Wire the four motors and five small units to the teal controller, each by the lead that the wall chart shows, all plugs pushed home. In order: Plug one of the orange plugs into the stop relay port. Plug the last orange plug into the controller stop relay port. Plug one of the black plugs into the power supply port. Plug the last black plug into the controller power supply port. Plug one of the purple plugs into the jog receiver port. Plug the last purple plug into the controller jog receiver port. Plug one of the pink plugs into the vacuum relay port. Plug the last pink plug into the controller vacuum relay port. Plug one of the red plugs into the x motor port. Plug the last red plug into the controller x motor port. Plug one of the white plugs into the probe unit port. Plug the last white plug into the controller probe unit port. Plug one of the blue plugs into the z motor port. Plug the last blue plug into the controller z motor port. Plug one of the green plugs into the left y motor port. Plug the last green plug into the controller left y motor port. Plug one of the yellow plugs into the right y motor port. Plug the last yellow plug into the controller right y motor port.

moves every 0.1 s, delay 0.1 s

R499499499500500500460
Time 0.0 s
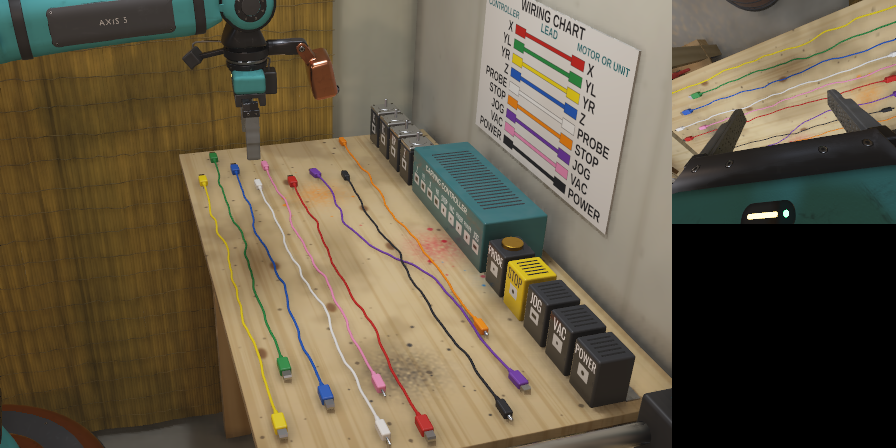C528 R464627556500600500483500599110

R506501496500501500460
R517505490500503500460
R532510483500509499460
R545514477500516498460
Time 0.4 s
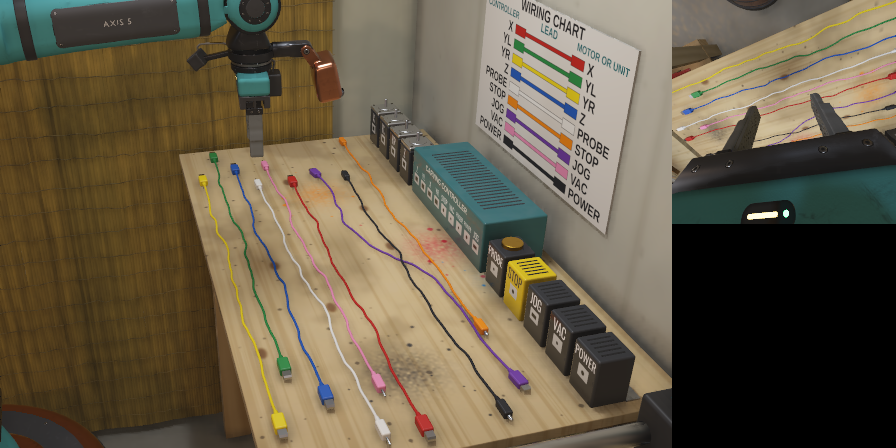C528 R469628554500600500487500599047

R555518472500523497473
R563521467500528497500
R569523464500532496500
R573524462499533496500
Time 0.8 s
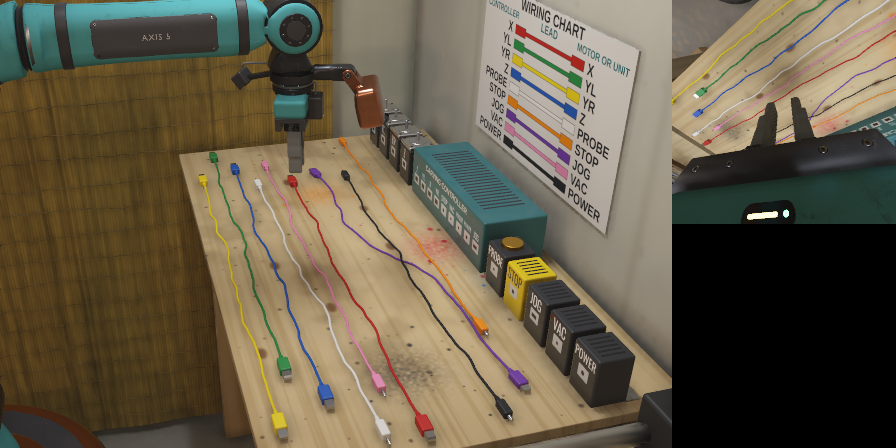C528 R486634545502600500512500599020

R574524462498534496500
R574524462498533497500
R573525462498534497500
R573524462497534496500
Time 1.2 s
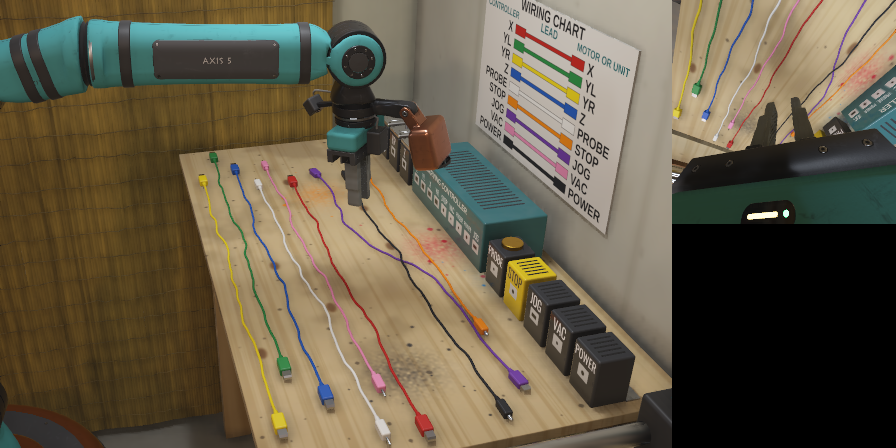C528 R512643533505600497549500587020

R573525462497534497500
R573524462497533497500
R570528464497532497500
R563531467496530497500
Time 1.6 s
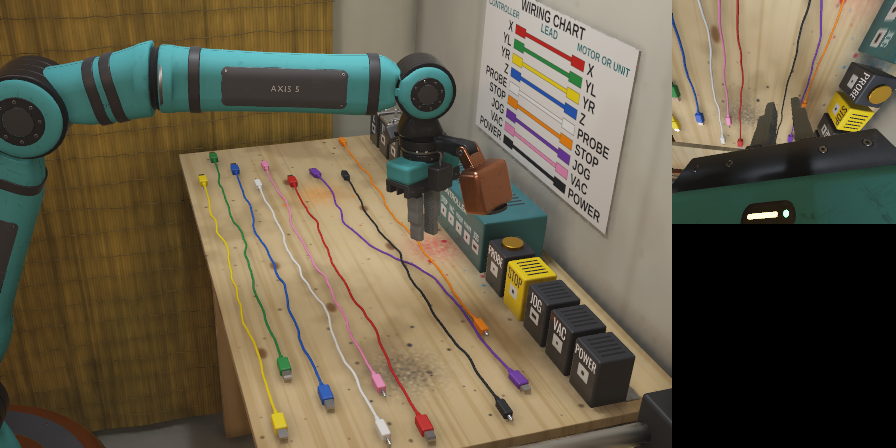C528 R536651520506600492579500562020

R550535473496527498500
R536538479497524499500
R522538486498518499500
R510534492499511499500
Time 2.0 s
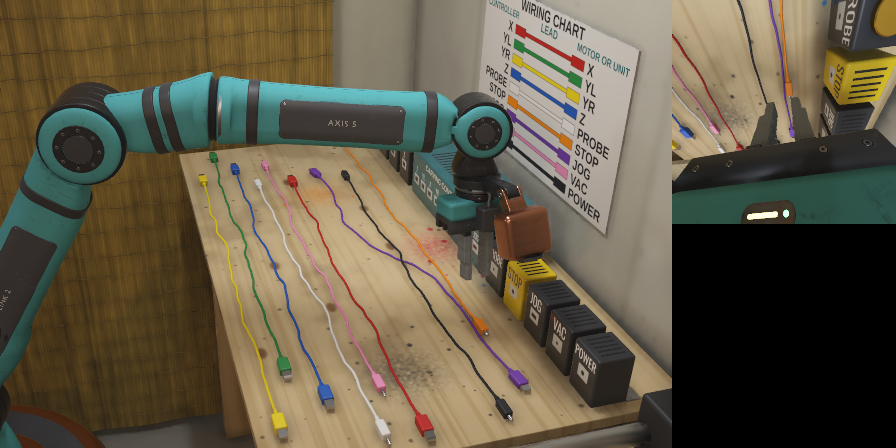C528 R553664511504599487594501534020

R503524496499506499500
R500513498
hold
hold
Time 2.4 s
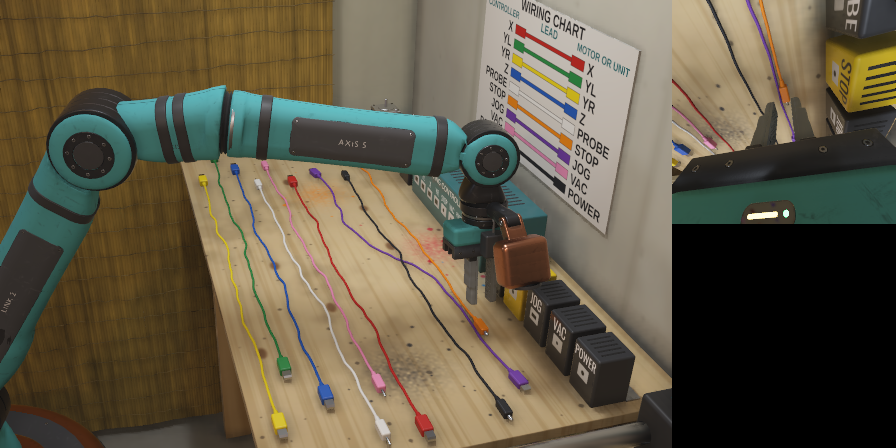C528 R555672509504599486596500526020

hold
hold
hold
R498497501
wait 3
R499500500
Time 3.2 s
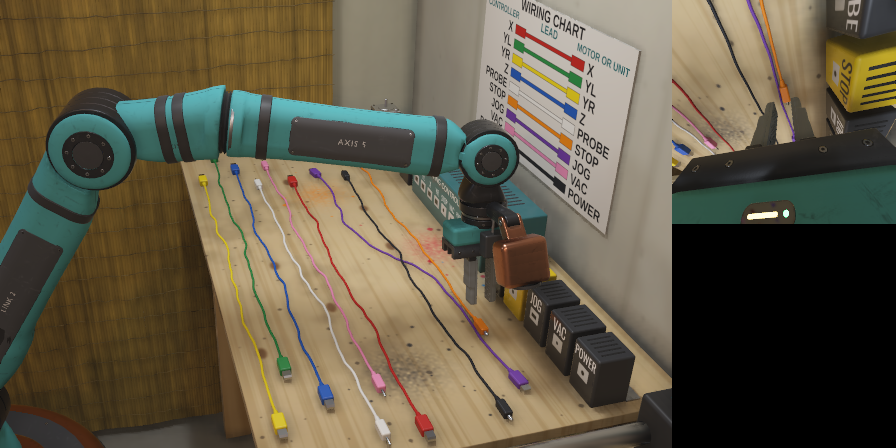C528 R555672509504599486596500526020

R500510499500499500500
R501521498
R502527497
R501524497
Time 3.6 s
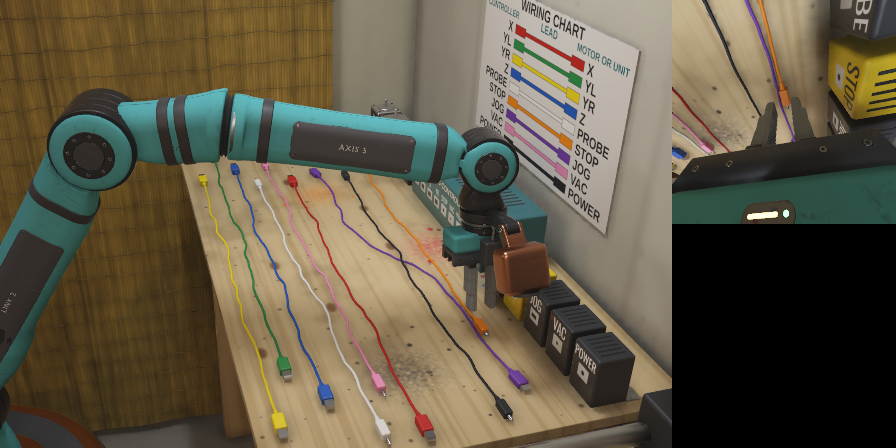C528 R555676509504599486596500527020

R500516497
R499509498
R499505499
R499502500500500500480
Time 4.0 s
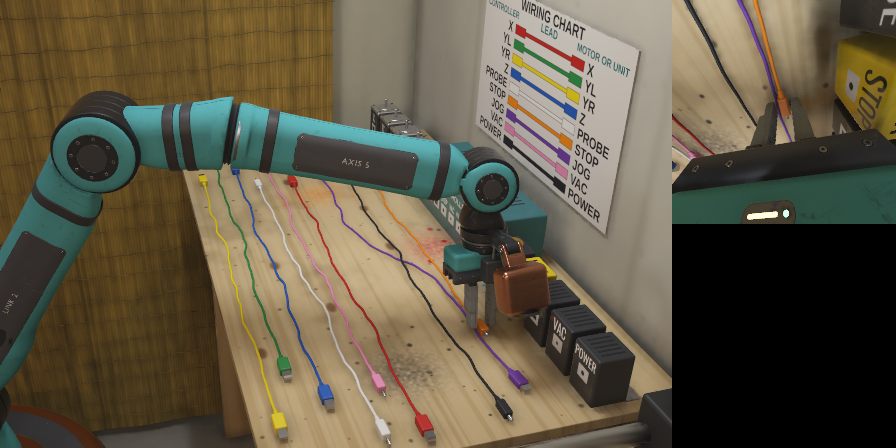C528 R556682508504599486596500527020

hold
hold
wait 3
R499489502500495500500
R499480503500490500500
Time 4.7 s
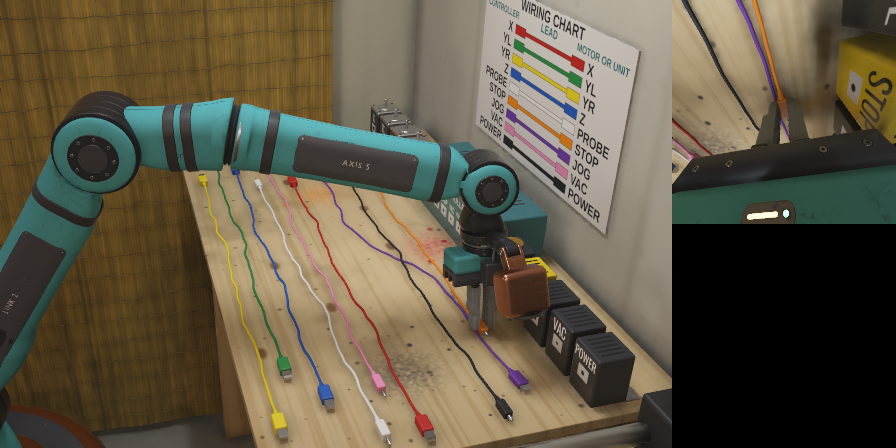C528 R556683508504599486596500527012

R498475504500480499500
R498478504500472499500
R498481503500466500500
R499482503500464500500
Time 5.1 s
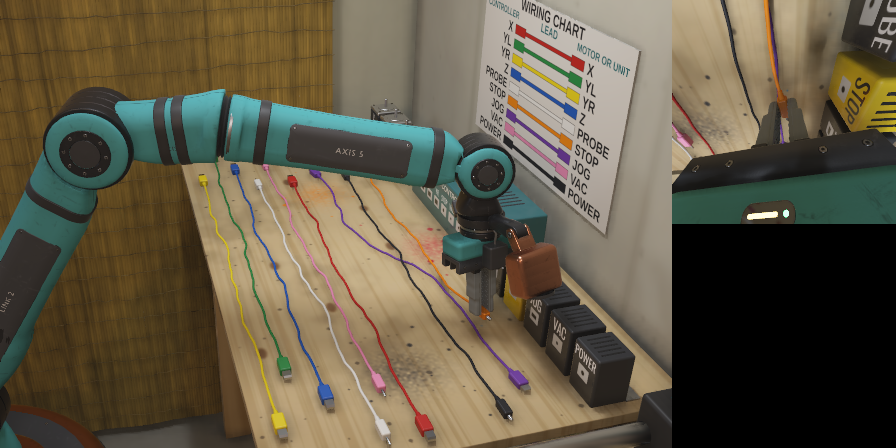C528 R555675509508599487584500554012

R499482504500464500500
R499482505501464499500
R498482506500464499500
R499484508500464500500
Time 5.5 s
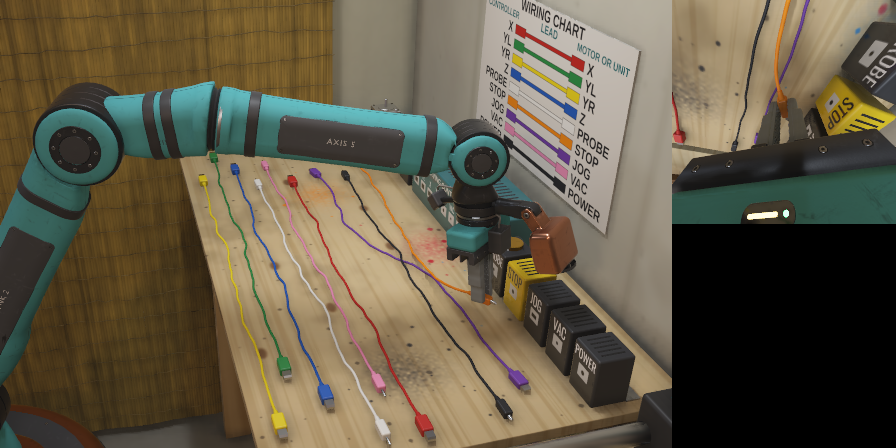C528 R555670510512599491558500581012

R500486511500464500500
R501490513500464500500
R503496513501464500500
R505502511501464500500
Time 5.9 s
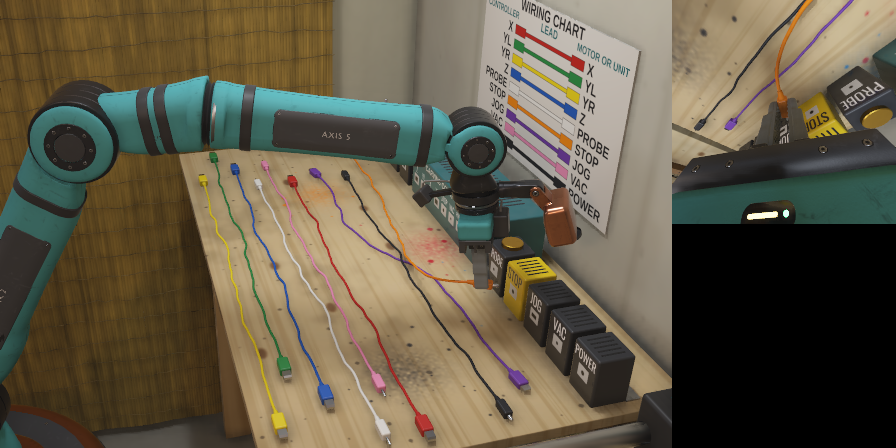C528 R556666513514599497519500598012

R507509509501465500500
R509513506500468500500
R510517505500477500500
R510518504
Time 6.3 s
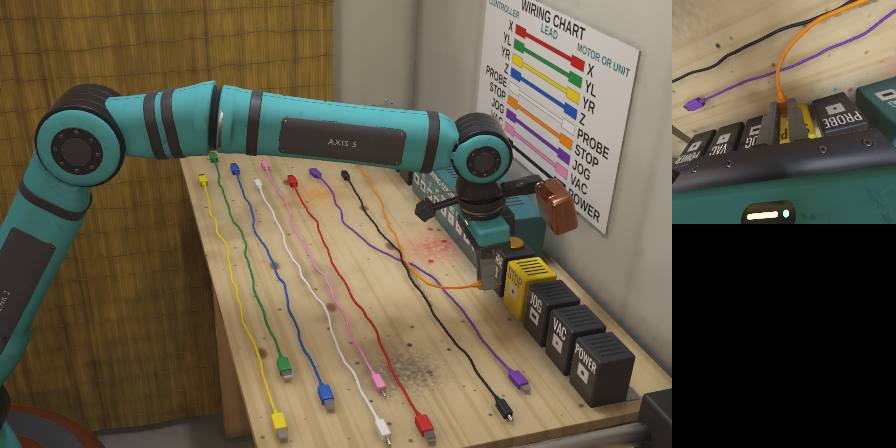C528 R559670516514599503476500597012

R507514504
R503507502
R500501501
hold
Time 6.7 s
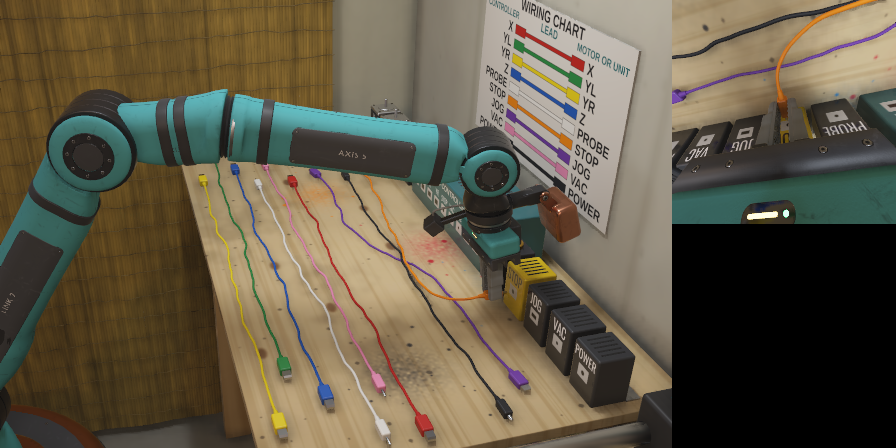C528 R561674517514599504473500596012

hold
R503499501
R506499502
R508499503
R508499503
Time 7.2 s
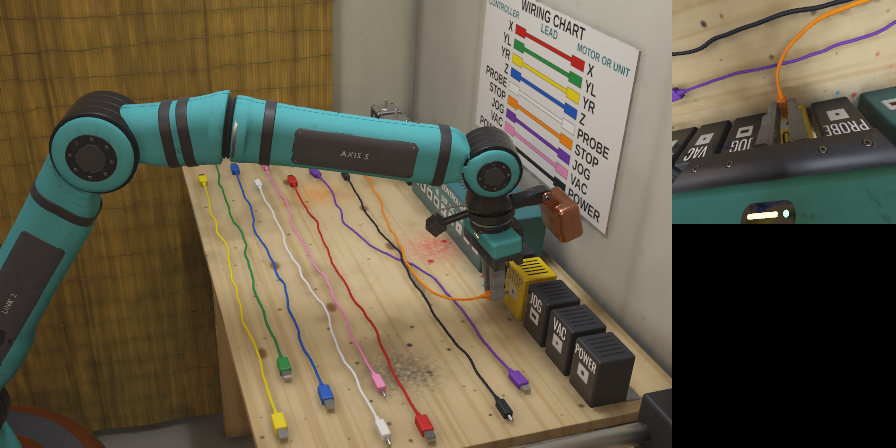C528 R562675517514599504473500596012

R508498503
R508498502
R509499503
R509499503
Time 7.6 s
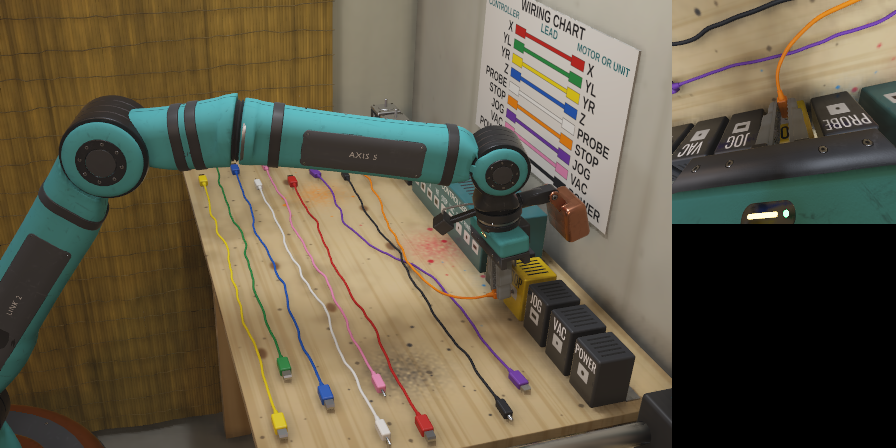C528 R565674518513599504473500596012

hold
hold
R501499501
R498499500
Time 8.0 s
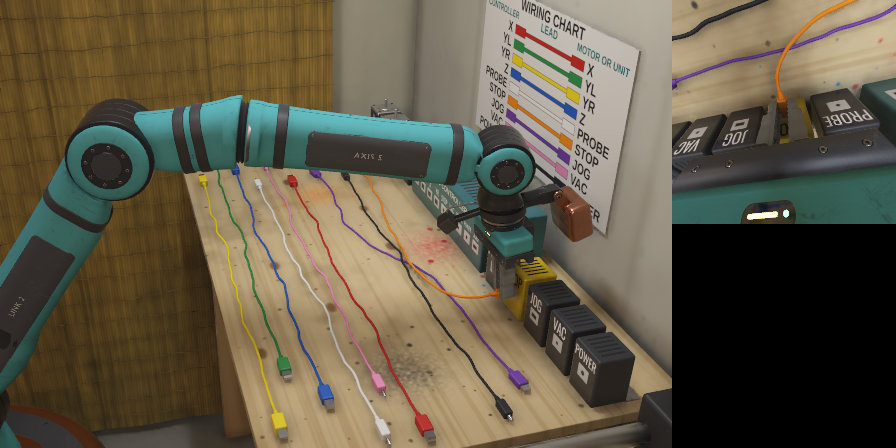C528 R566674518512599504473500596012

hold
hold
hold
R498499500500500500510
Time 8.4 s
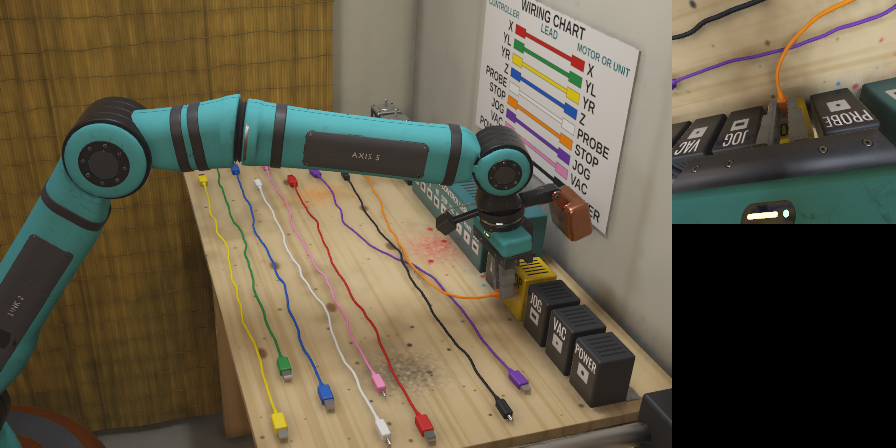C528 R566674518514599504473500596012

R498499500500500500507
hold
hold
R498491501500499500500
R496479501500498499500
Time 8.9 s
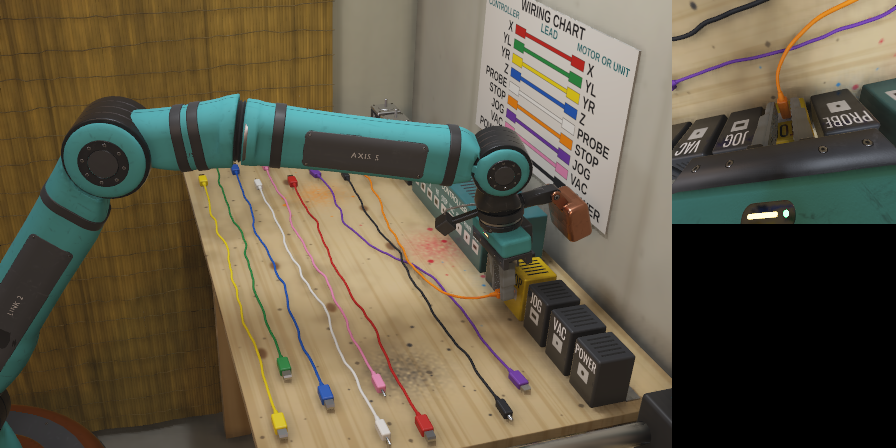C528 R566675518514599504473500596019

R490468509500495498500
R482464522501491497500
R474469541501487497500
R468478558502484496500
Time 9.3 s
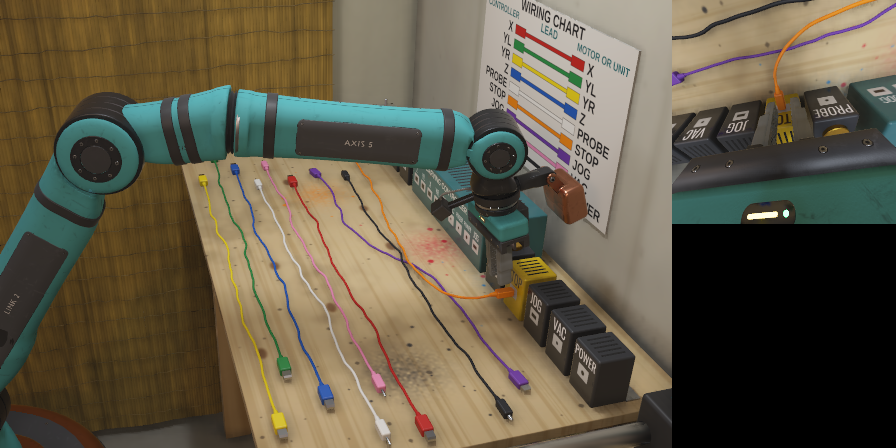C528 R563667521515599505469500595019

R464488570502481496500
R463494575503480495500
R462497576503480495500
R462498576504480495500
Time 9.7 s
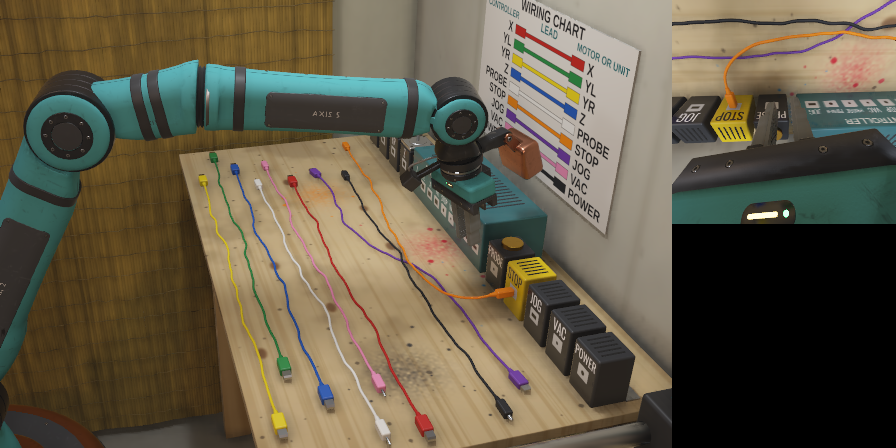C528 R552661542518598510450500586019

R462498576504480496500
R462498576505480496500
R463499577505480497500
R464499577505479497500
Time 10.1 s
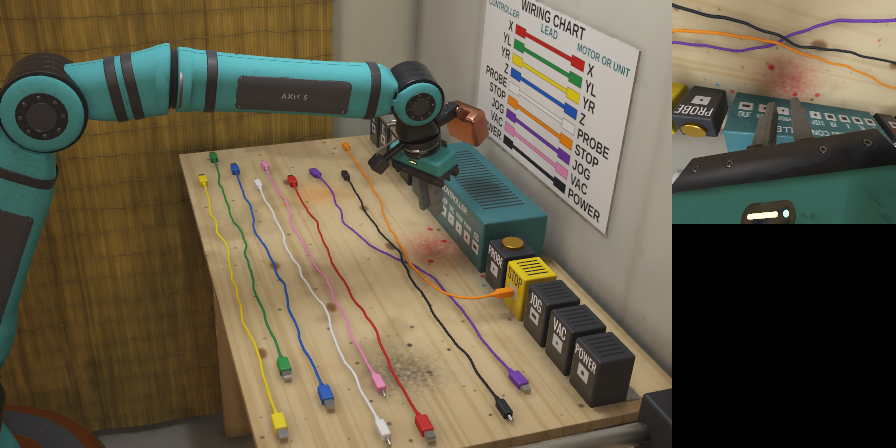C528 R540661567520596518431501573019

R466499578505479497500
R469500579505480497500
R472500580506480497500
R475500581506480498500
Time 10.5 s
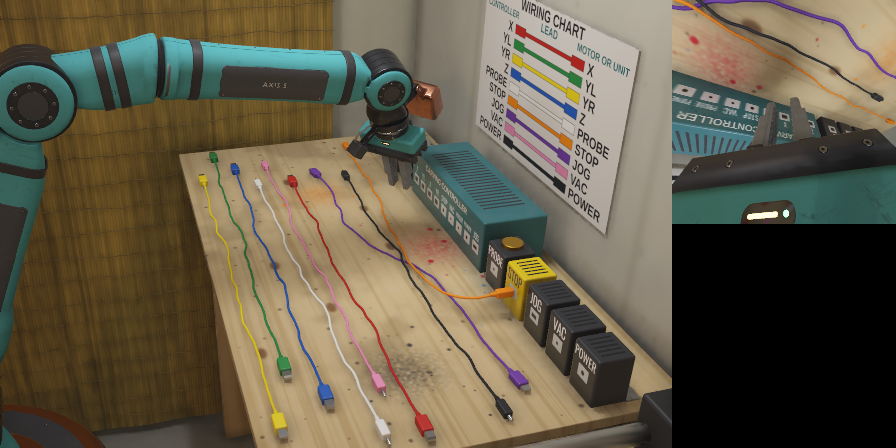C528 R528661593518594528416501554019

R477500581506479498500
R478500582506479499500
R479500582506480499500
R479501582507480499500
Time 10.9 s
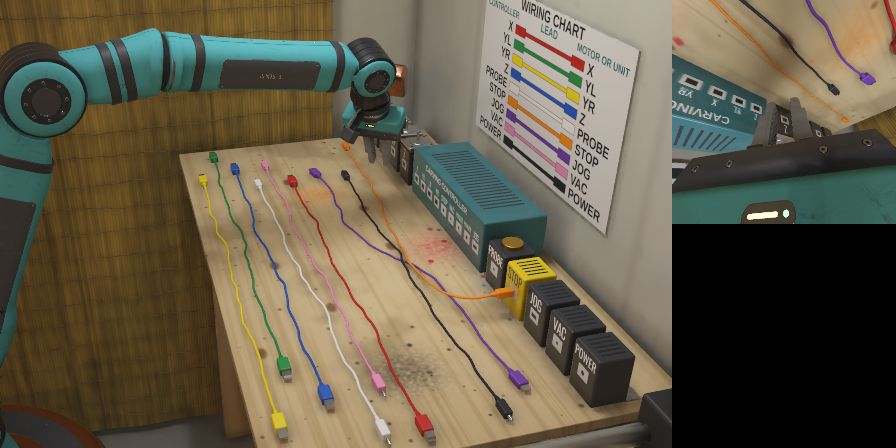C528 R519662624512592538404500530019

R479501582507480499500
R479501581507480499500
R480502578506480500500
R482505573506481500500
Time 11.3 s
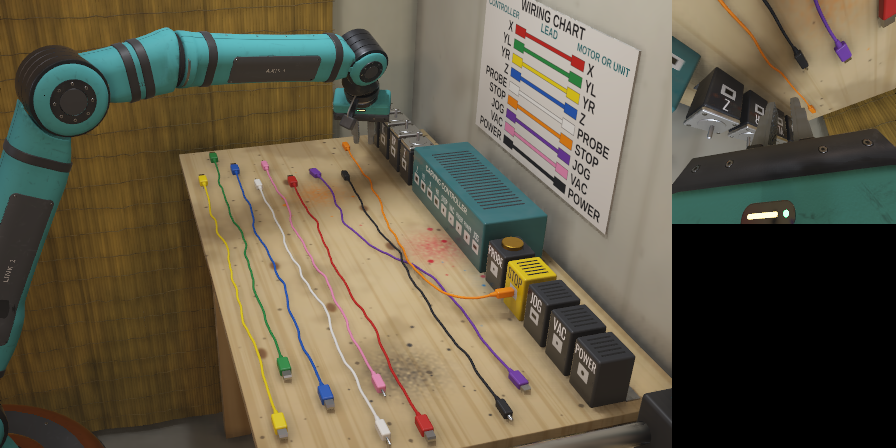C528 R513662652504589546400501507019

R485511564506483501500
R488517554505486501500
R491521541504489501500
R493523529
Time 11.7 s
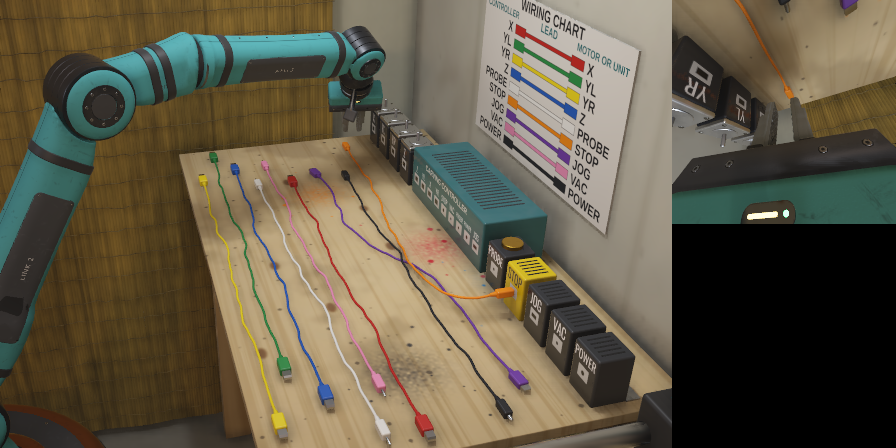C528 R508666671495587550401500489019

R496518517502496500500
R497510508
hold
hold
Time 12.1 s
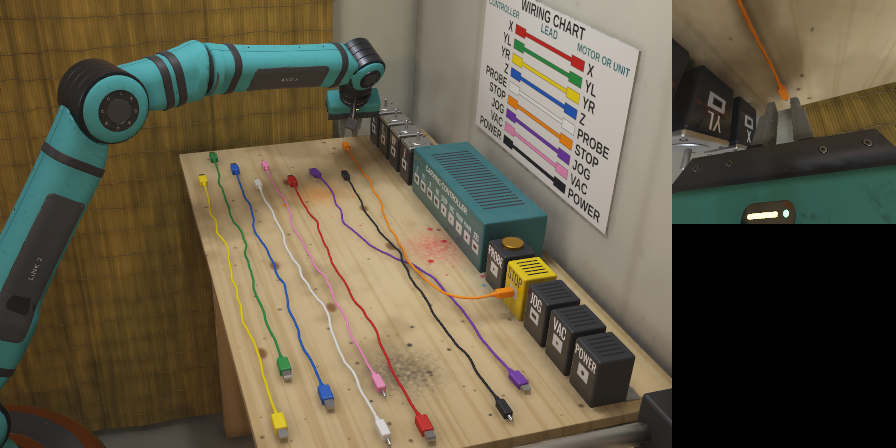C528 R506673680491585551402500483019

hold
hold
hold
R500498498
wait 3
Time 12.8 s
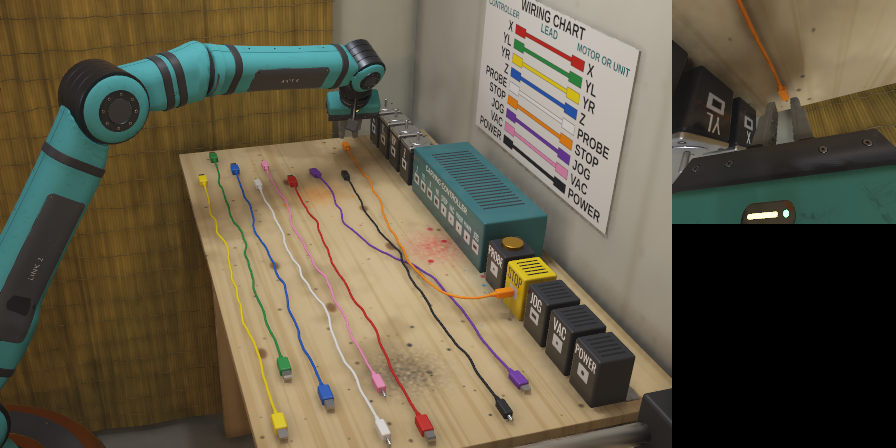C528 R506673680491585551402500483019

hold
R499504503500496500500
R500510506500492500500
R499515509500492500500
R499515508
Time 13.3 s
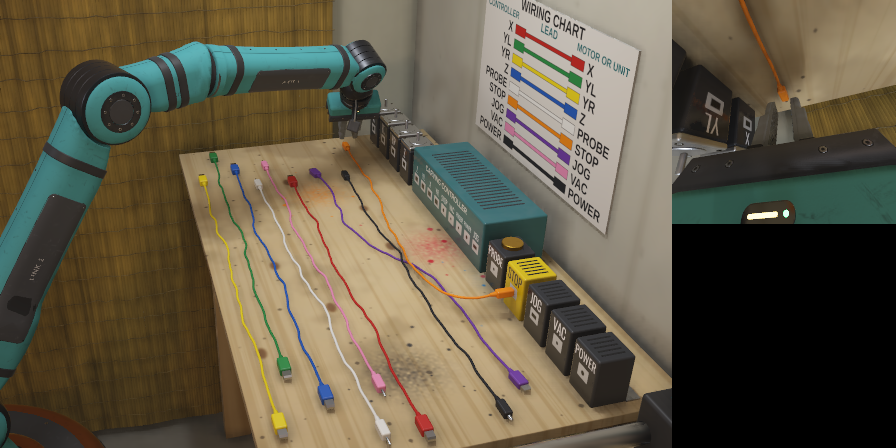C528 R506674680489585551402500479019

R496513508
R496513508
R497512507
R498509505
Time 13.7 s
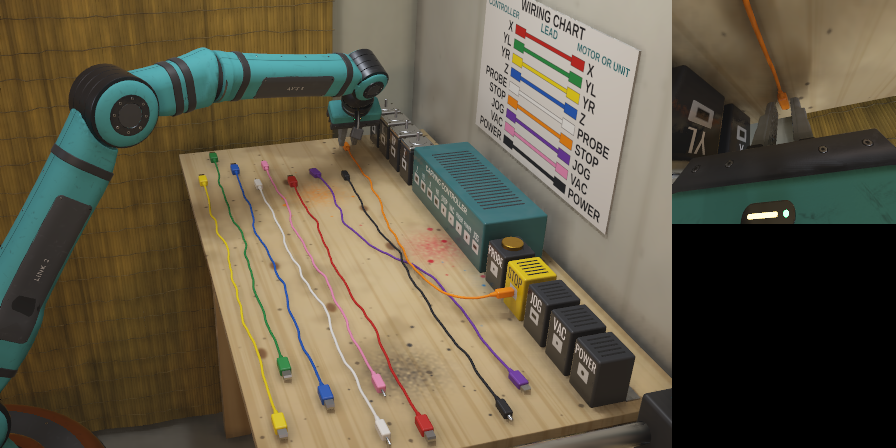C528 R506680684487585551403500475019

hold
R499500501500500500481
hold
hold
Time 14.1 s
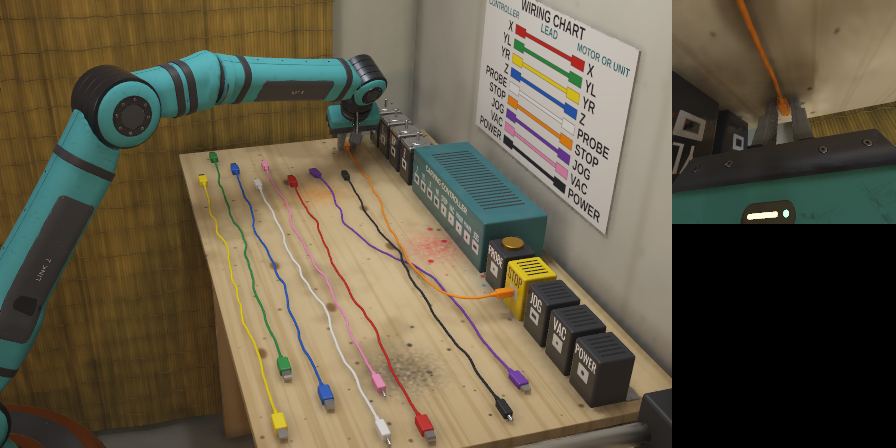C528 R505683685487585551403500475015

hold
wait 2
R501488493500501500500
R503478485500504500500
R505468472501511500500
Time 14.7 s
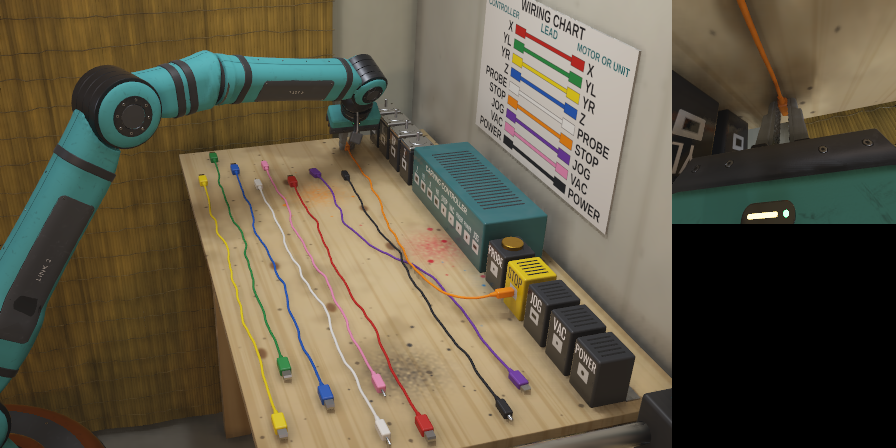C528 R506682685487585550403500475012

R507465461501518500500
R510467448500524500500
R512471437499528500500
R514478428499531499500
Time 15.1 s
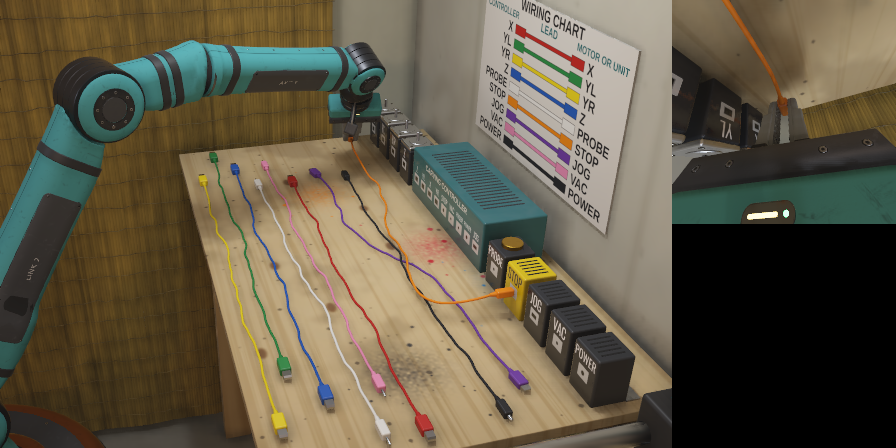C528 R509671671497585552400499496012

R514483424500532499500
R515486422500533499500
R516489422499533499500
R519491422499533500500
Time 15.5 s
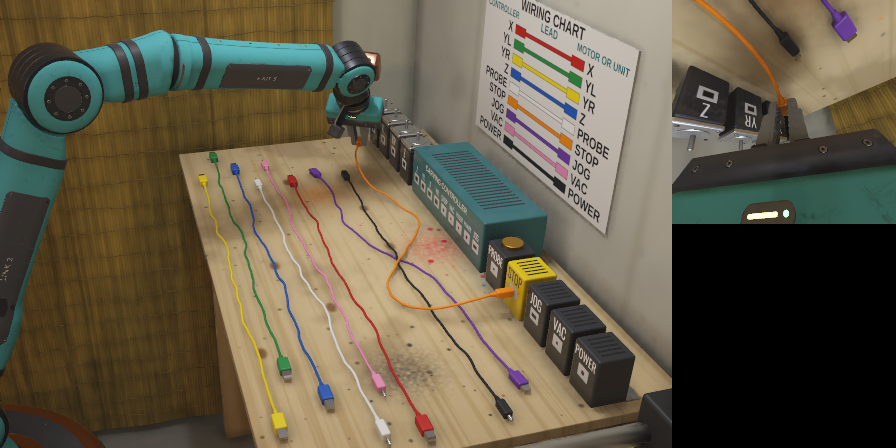C528 R513666650514585551404499528012

R521493423499533500500
R525496424499533500500
R527498424499533499500
R529501426499533499500
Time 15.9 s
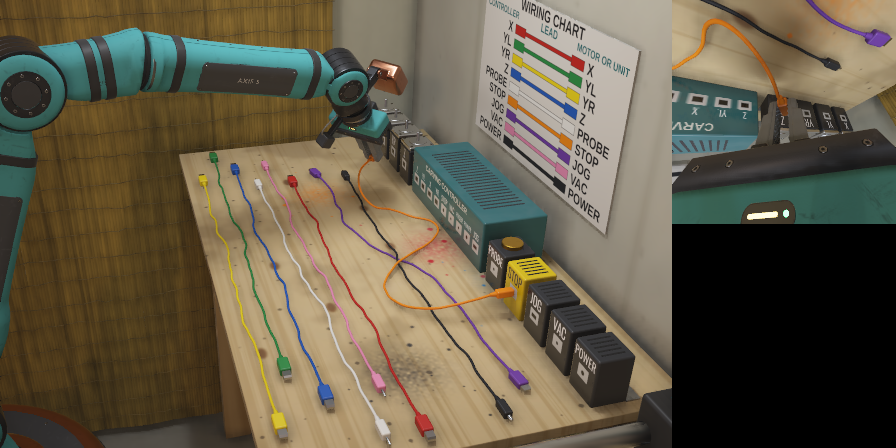C528 R520663624532585542422499562012

R530502428499532499500
R530505433499530500500
R530508441499527500500
R528514454499523500500
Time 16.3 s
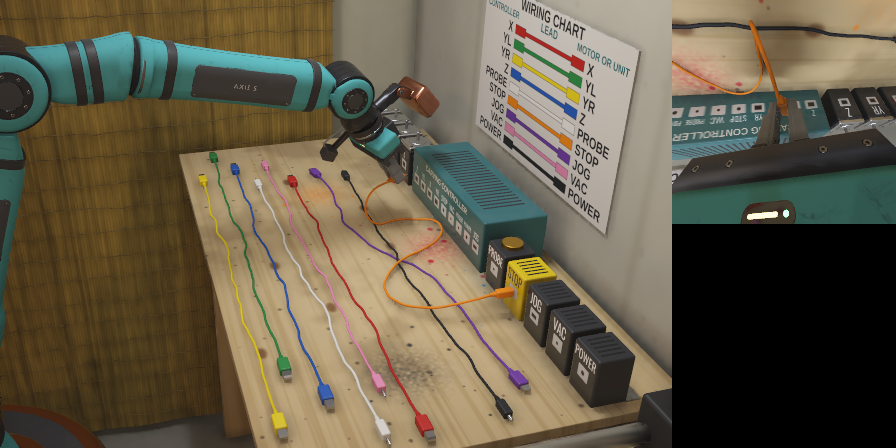C528 R530664600545585527450499587012

R526519466499519500500
R521522481499512499500
R517522492
R509514498
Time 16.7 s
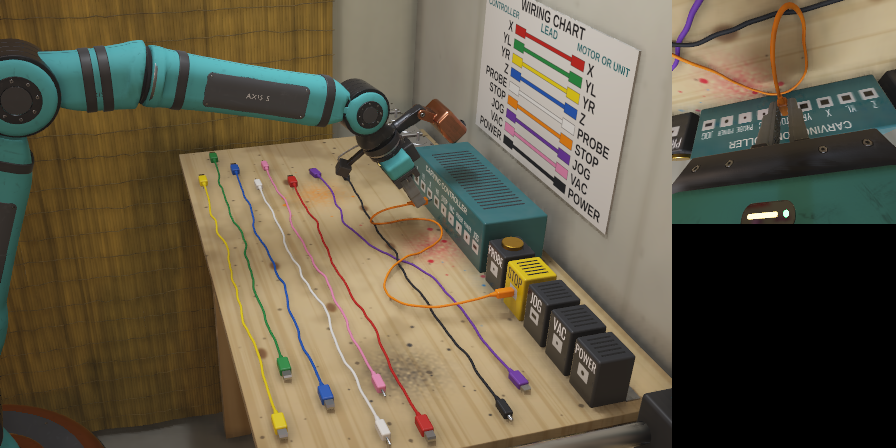C528 R539670587549586515472499596012

R504507500499500500500
hold
hold
hold
